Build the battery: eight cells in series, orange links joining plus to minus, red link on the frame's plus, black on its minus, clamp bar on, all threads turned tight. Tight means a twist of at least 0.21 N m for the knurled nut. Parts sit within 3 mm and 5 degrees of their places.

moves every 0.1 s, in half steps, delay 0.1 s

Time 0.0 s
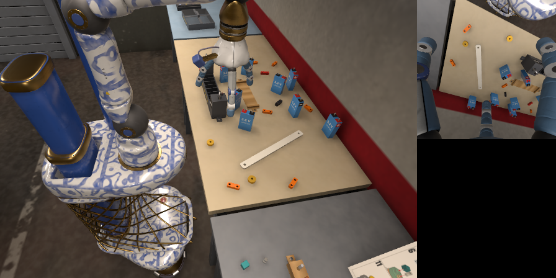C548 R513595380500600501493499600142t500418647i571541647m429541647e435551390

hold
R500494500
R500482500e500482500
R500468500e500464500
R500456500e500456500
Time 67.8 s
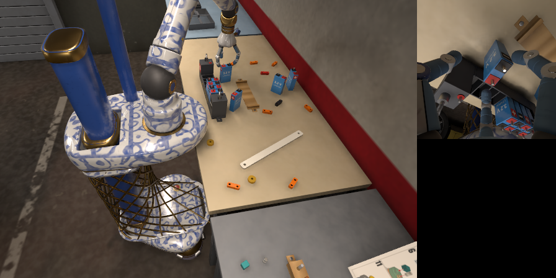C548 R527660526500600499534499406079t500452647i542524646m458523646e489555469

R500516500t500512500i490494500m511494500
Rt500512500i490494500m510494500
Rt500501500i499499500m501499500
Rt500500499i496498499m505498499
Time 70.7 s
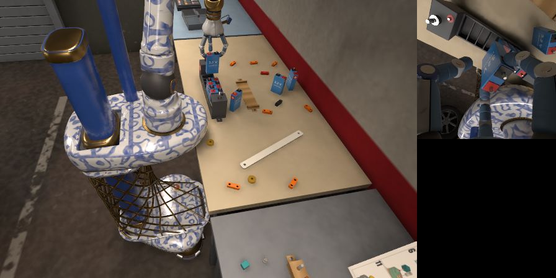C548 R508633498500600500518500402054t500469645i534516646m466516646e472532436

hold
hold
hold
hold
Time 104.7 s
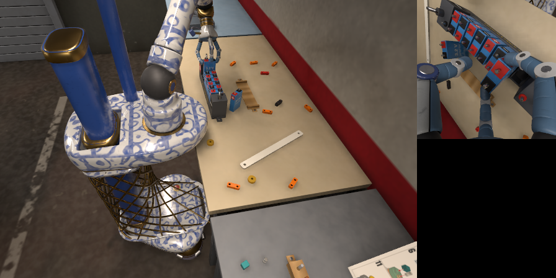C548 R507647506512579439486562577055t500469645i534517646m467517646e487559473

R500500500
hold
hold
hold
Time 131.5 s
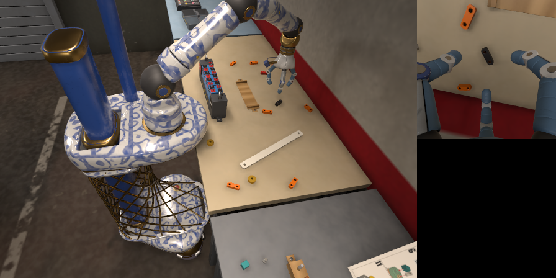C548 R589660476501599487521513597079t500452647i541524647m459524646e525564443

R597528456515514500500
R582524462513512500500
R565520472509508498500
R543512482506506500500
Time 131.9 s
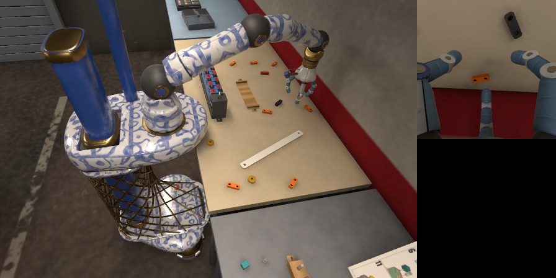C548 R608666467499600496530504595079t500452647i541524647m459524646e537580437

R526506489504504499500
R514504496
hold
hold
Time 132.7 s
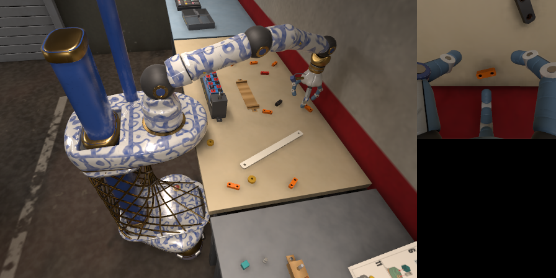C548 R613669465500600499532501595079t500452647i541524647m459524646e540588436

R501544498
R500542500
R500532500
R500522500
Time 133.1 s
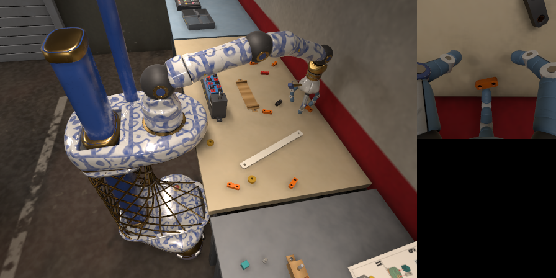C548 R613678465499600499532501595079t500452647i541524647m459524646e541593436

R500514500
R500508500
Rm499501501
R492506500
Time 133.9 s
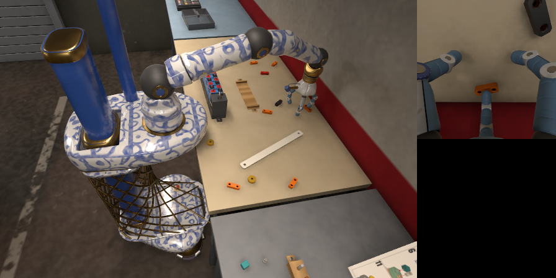C548 R611680465501600499532500595082t500452647i541524647m455526646e541589435

R478504496m505498501
R484504497m507497501
R492504500m508496501
R496494501m508496500
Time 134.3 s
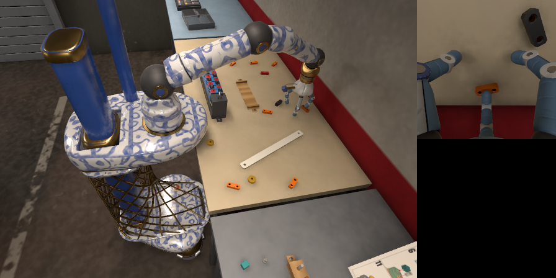C548 R608680464501600499532500595082t500452647i541524647m455526647e539585434

R496482499m507496500
R500466500m502498500
R500456500m498501500
R500458500
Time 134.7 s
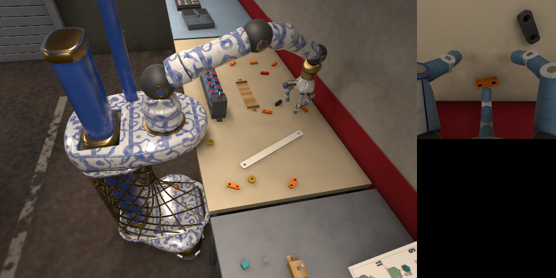C548 R607675464500600499532501595077t500452647i541524647m462522647e539583434

R500464500m497501500
R498480499
hold
hold
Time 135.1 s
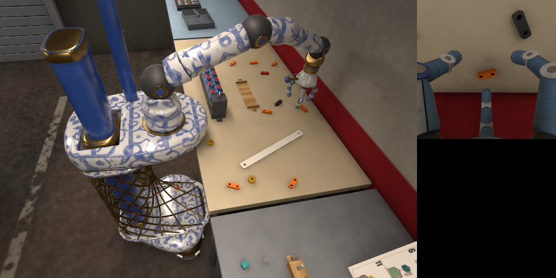C548 R607669464500600499532501595079t500452647i541524647m459524647e537579433

R500500500
R502500501500502500500t500503500i498499500m503499500
R504500501500508500500t500509500i493496500m508496500
R510500503501518498500t500512500i490494500m511494500
R519502506503534497500t500512500i490494500m511494500
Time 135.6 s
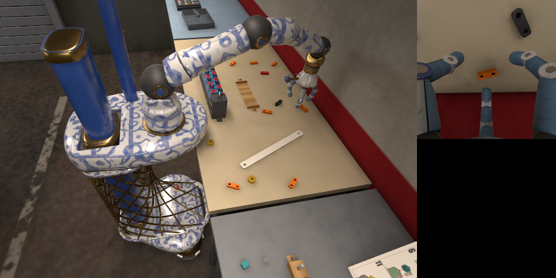C548 R608669464500600499537501593069t500458647i537521647m463521647e538580434

R529502507503548497500t500512500i489494500m511494500
R534504506503562497500t500503499i496498499m504498499
R531504507504566495500t500507498i492495498m509495497
R527502508504558495500t500503500i497498500m502498500
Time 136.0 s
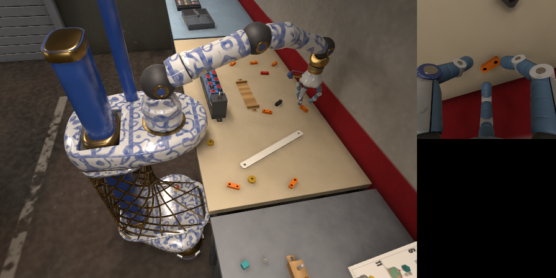C548 R614670466502600500570498572046t500469646i527516646m474515647e539586436

R525502506505548497500t500503500i498498500m503498500
R526502504505532497500t500500501i500500501m499500501
R522502503501518496500
R512500502501508498500
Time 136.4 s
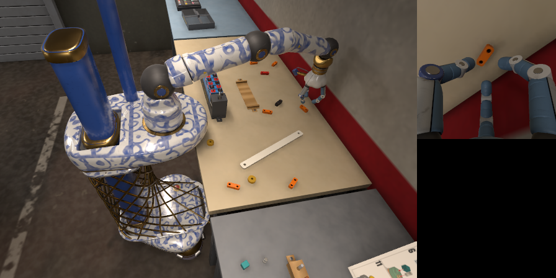C548 R620670467506600502588494546039t500472646i524514646m477513646e541593438

R504500501500502500500
hold
hold
R500508500
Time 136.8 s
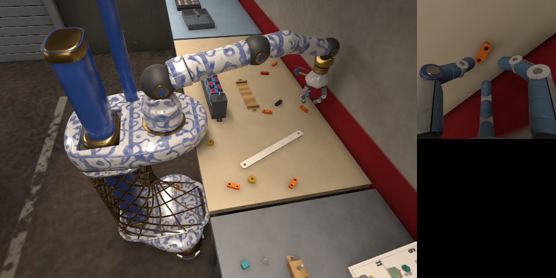C548 R621670467506600502589494544039t500472647i524514647m476513647e541597439

R498518499
R498532501
R499540502
R500538500
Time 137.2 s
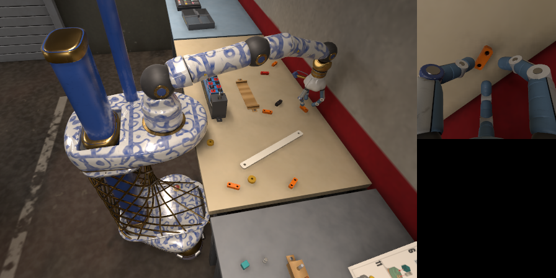C548 R621675467506600502589494545039t500472647i524514647m476513647e542598439

R500532500t500503500i498499500m502499500
R500522500t500505500i496498500m504498500
R500516500t500505500i496498500m504498500
Rt500505500i496498500m504498500
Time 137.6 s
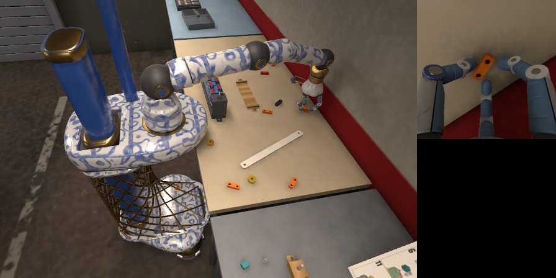C548 R621682468506600502589494545033t500476647i522513647m478512647e542602439

Rt500505500i496498500m504498500
R500500500t500505500i496497500m504498500
Rt500505500i496497500m504497500
Rt500500499i495497500m500499500
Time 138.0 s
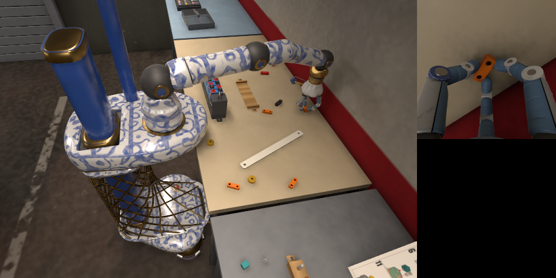C548 R621682467506600502589494545024t500481647i518511647m482511647e542603439

Rt500503498i497498498m503498498
Rt500507497i493496496m507495496
Rt500511496i491494494m511493494
R500498500
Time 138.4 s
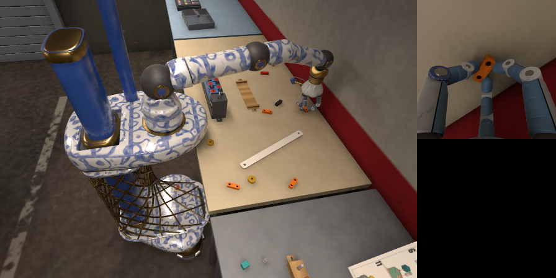C548 R621682467506600502589494545019t500482646i514510646m485510646e542603439

R496488499500502500500i495493497m506494497
R489474501m503494498
R470460502500502500500i494494497m506494497
R447448503499504502500
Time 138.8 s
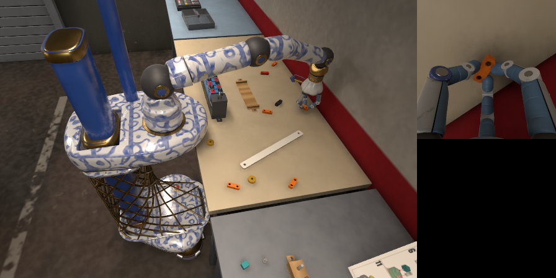C548 R619679468506600502590494544016t500482647i512509645m488509645e542599439

R420444503499504504500
R403448502499506504500
R393454501499508504500
R391460503498508506500
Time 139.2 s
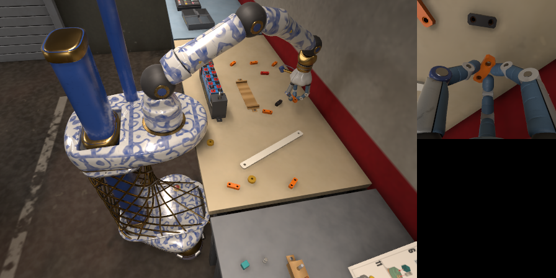C548 R601668468505600501592495539014t500482647i510509644m490509644e533573438

R391466503498508506500
R389468500498508506500
R389468500498508506500
R389468502498508506500
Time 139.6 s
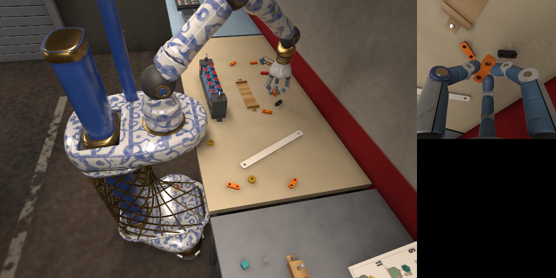C548 R577660468503600500594497533014t500482647i510509644m490509644e518553437

R391468503496508505500
R391470503498508506500
R389470502498508508500
R391468501498508508500
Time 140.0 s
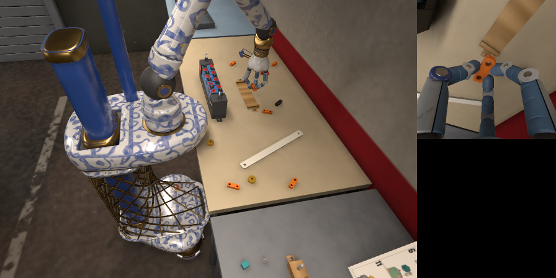C548 R552653469500600499596500527014t500482647i510509644m490509644e501541435

R393470501498508506500
R391470503498508506500
R393476501498508506500
R399484501498506506500
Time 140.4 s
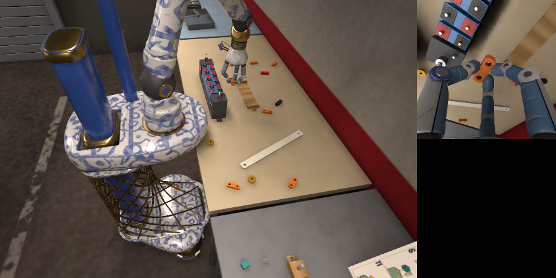C548 R528647469497600499598503521014t500482647i510509644m490509644e485533429

R418498500499506504500
R441510501499504504500
R466516502
R484516504499502502500
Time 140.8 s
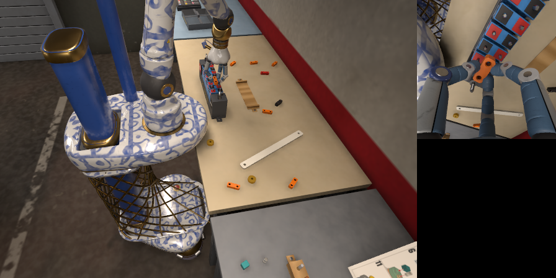C548 R512648469495600498598505518014t500482647i510509644m490509644e475530425

R494510500
hold
hold
hold
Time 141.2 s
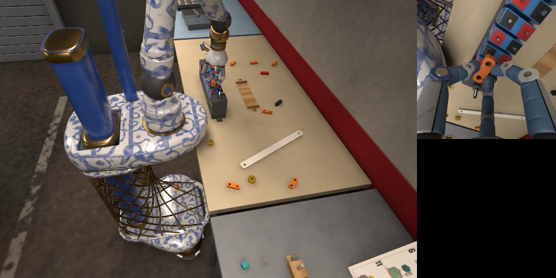C548 R511649469495600498598505517014t500482647i510509644m490509644e476530426

R501510502501500504500
R501520502500500506500
R502524501498498506500
R500522500
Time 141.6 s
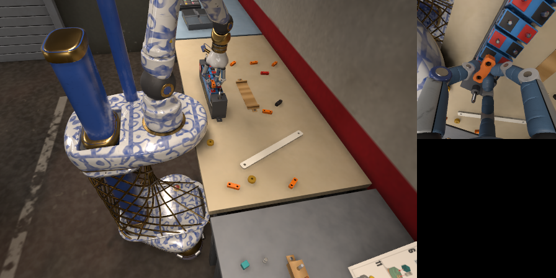C548 R511652469492600498598508517014t500482647i510509644m490509644e478531428

R498520499
R500516500502500501500
R500508500
hold
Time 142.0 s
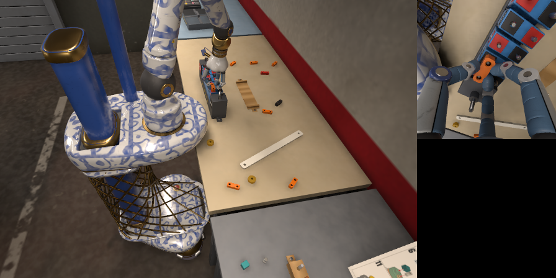C548 R511657469491600498598510518014t500482647i510509644m490509644e482532431

hold
R500502500t500507497i497496498m503496498
Rt500502499i499499499m501499499
Rt500499500i501500500m499500500
Rt500499500i501500500m499500500
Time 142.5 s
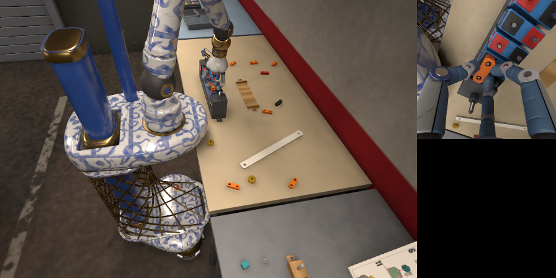C548 R511657469491600498598510518015t500481647i510509644m490510644e482532431

Rt500498500i502501500m498501500
Rt500498500i503501500m497501500
R501488498t500497499i504502500m496502500
R503474497t500498500
R507454490498502499500t500494500i508503502m491503502
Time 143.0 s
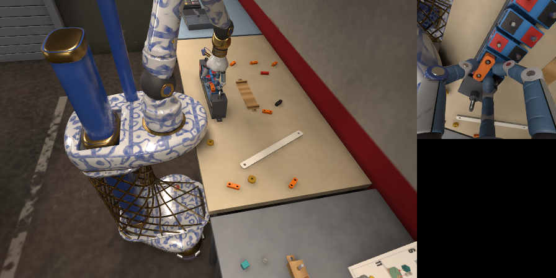C548 R511655469491600498598509518023t500477647i514511644m487511644e481532430

R515440479498506499500i509503502m491503502
R524442463498508499500m492502502
R535454446498512499500
R549474429499516498500i502500501
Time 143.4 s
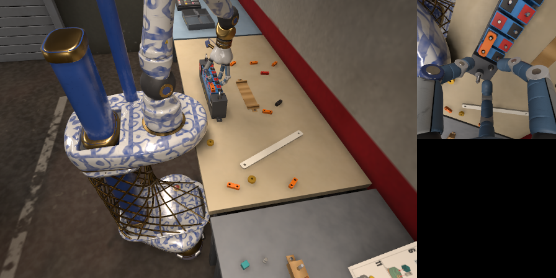C548 R515643463491600498599509513038t500472647i522514646m478514646e474530423

R559490415499518498500
R563506408497520497500i501500500m499500500
R563520408497522497500
R563528408497522497500
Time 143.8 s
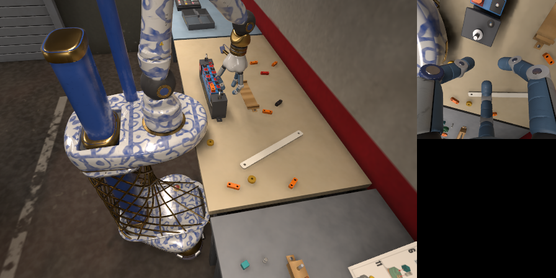C548 R527642445492600499600508498039t500472647i524514647m476514646e473529419

R564532406497520497500
R561534408497520497500
R561534410499522498500
R563534410499520496500
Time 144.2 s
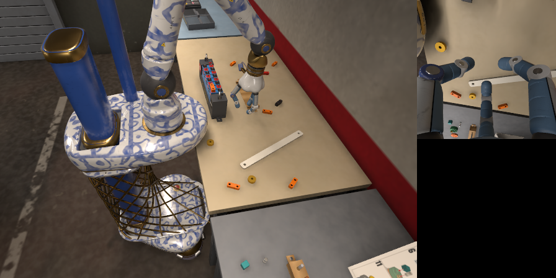C548 R541649424493600499598506482040t500472647i524514646m476514646e484531419

R564534406497520495500
R563532408497522495500
R563532410499522498500
R563534410499520498500
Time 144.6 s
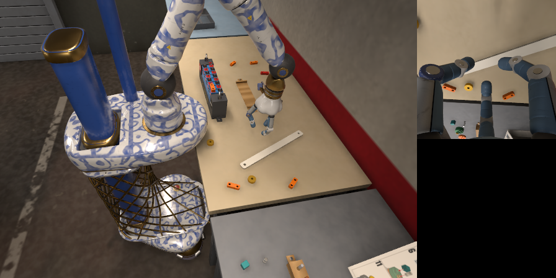C548 R554656404495600500594504466040t500472647i524514646m476514646e498536416

R561534408499520496500
R561534410499520496500
R563534410499522496500
R561534414499520496500
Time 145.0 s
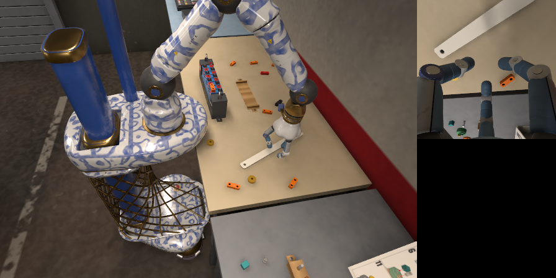C548 R567663384496600500588503452040t500472647i524514646m476514646e512545409

R556532417499520496500
R545526432499516498500
R537522446499512498500
R526516464499508498500
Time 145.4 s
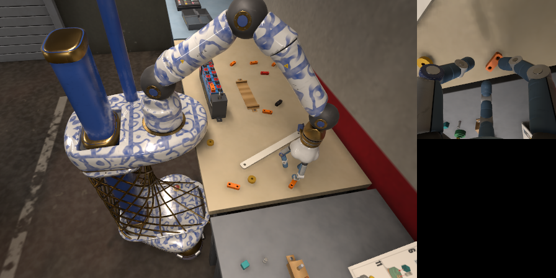C548 R578669367497600500581502441040t500472647i524514646m476514646e523556400

R517508478499506498500
R507504492
R502500499
hold
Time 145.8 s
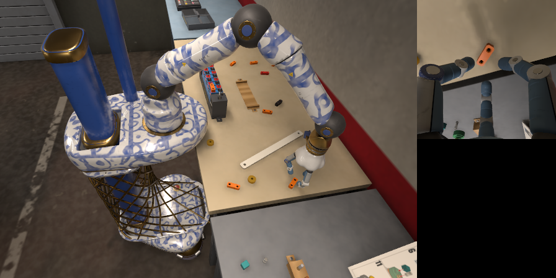C548 R582671363498600500579501438040t500472647i524514646m476514646e527560397

hold
R500514500
R502530501501502498500
R502544501
R499548502t500503500i498499500m502499500
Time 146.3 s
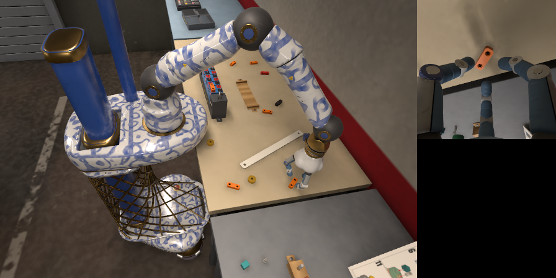C548 R582675363499600500578501438040t500472647i524514646m476514646e528561397

R500538500t500506500i496497500m504498500
R500524500
R499512502t500506500i496497500m504498500
Rt500506500i496498500m504497500
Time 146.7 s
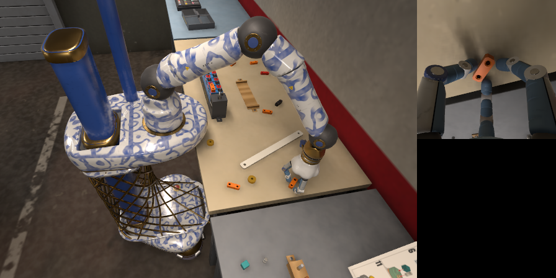C548 R582683363499600500578501438031t500477647i521512646m479512646e531566395

Rt500505500i496498500m504498500
Ri496498500m504497500
Rt500500499i500499500m505497500
Ri501500500
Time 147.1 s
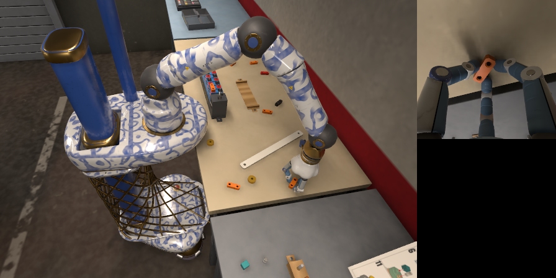C548 R582682363499600500578501438023t500481647i517510647m483510647e531566395

Rt500504499i497498499m502498499
Rt500508498i492495497m504497498
R500500500t500511496i489493494m508495495
R499488502t500511495i490493494m510493494
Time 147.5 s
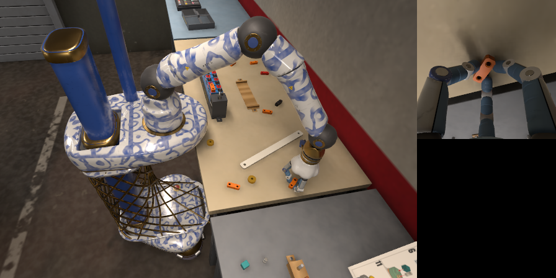C548 R582682363499600500578501438020t500482647i514510646m485510647e531566395

R495474509500498500500i493493496m508493495
R483458530500494500500i494494497
R468446551500490500500
R456444570499484502500
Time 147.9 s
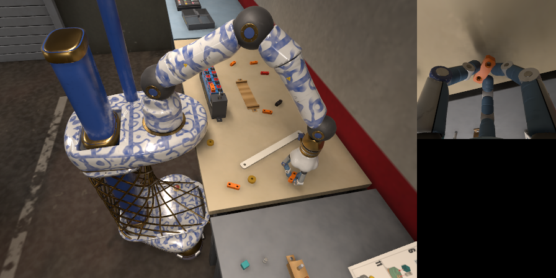C548 R579676368500600500580500440015t500482647i511509645m489509645e528561398

R447448586501482502500
R440456595501480504500
R440460597501480504500
R440464597501480502500i496493497
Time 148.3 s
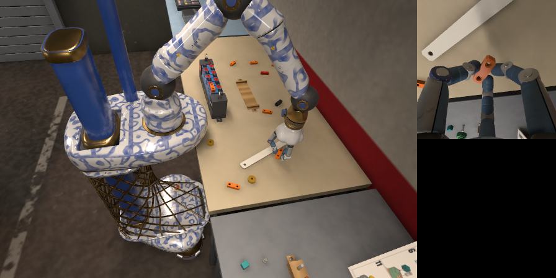C548 R568665387499600500588501452015t500482647i510510645m489509645e516547408

R439466599503480503500
R438466601503478505500
R438466601501478504500
R439468599501480504500
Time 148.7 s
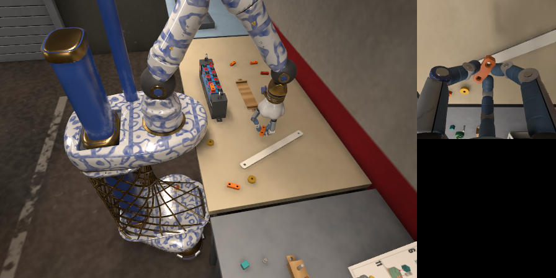C548 R554658408497600500594503466015t500482647i511509645m489509645e502538416

R436468600501480504500
R439468599501480504500
R441466599501478504500
R439468599503478503500i496492497m504493497
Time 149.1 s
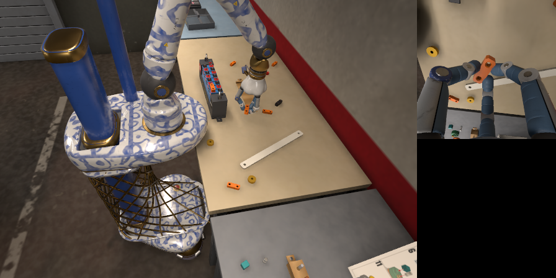C548 R541651430495600500598505481015t500482647i511509645m489509645e487532420

R439470599503480503500
R438472601501480504500
R438474602501480504500
R437478604501478504500
